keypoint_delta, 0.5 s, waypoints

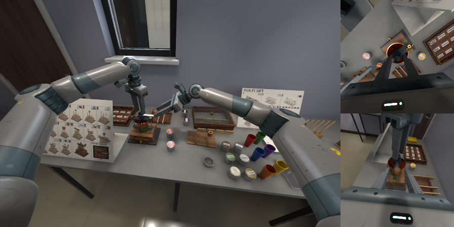R -76 408 538, -81 58 12, 14 0 99, 56. L -181 409 549, 0 100 0, -81 0 58, 42. Base. Camera 637, 0 62 79, 100 0 0

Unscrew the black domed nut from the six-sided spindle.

R486509501501501502501500502 L500512499499500501499500501 B500500500
